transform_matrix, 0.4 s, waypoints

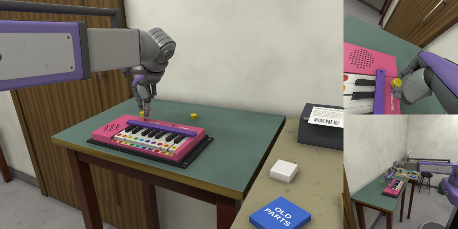R 679 -28 927, 0 1 -100, 59 81 0, 3, tips 15 30 122, 16 63 122, 6 33 77, -8 29 70, -17 31 62. Base. Camera 31 -453 1214, 83 42 -37, 43 -90 -7
matrix: -0.808 0.589 -0.003 0.679 0.589 0.808 0.005 -0.028 0.005 0.003 -1.000 0.927; gripper: 0.003; thumb: 0.015 0.030 0.122; index: 0.016 0.063 0.122; middle: 0.006 0.033 0.077; ring: -0.008 0.029 0.070; little: -0.017 0.031 0.062
base: 0.000 0.000 0.000

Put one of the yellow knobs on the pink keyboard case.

matrix: -0.808 0.589 -0.012 0.679 0.589 0.808 0.006 -0.028 0.013 -0.002 -1.000 0.922; gripper: 0.000; thumb: 0.016 0.034 0.120; index: 0.016 0.060 0.122; middle: 0.006 0.033 0.076; ring: -0.008 0.029 0.069; little: -0.016 0.031 0.062
